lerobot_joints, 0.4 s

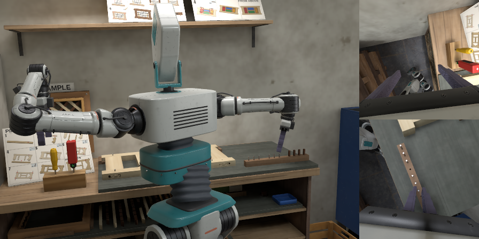R joints 89 136 -96 83 -76 83 -89, 47 -691 94, 17 12 -98, 57 -82 0, 18. L joints 150 81 -119 110 -70 115 -87, 330 420 306, 0 0 -100, 88 -47 0, 128. Torso joints 333. Base. Camera -1072 835 620, 78 -60 -19, -62 -79 -4
{"right_j1.pos": 88.7, "right_j2.pos": 136.1, "right_j3.pos": -95.9, "right_j4.pos": 82.9, "right_j5.pos": -76.2, "right_j6.pos": 83.0, "right_j7.pos": -89.2, "right_grip.pos": 14, "left_j1.pos": 150.5, "left_j2.pos": 80.9, "left_j3.pos": -119.4, "left_j4.pos": 110.4, "left_j5.pos": -70.2, "left_j6.pos": 115.1, "left_j7.pos": -86.6, "left_grip.pos": 100, "t1.pos": 333.3, "forward.pos": 0.0, "left.pos": 0.0, "turn_left.pos": 0.0}

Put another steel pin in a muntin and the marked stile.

{"right_j1.pos": 89.7, "right_j2.pos": 135.9, "right_j3.pos": -98.5, "right_j4.pos": 82.4, "right_j5.pos": -76.5, "right_j6.pos": 81.1, "right_j7.pos": -89.9, "right_grip.pos": 14, "left_j1.pos": 150.5, "left_j2.pos": 80.9, "left_j3.pos": -119.4, "left_j4.pos": 110.4, "left_j5.pos": -70.2, "left_j6.pos": 115.1, "left_j7.pos": -86.6, "left_grip.pos": 100, "t1.pos": 333.3, "forward.pos": 0.0, "left.pos": 0.0, "turn_left.pos": 0.0}
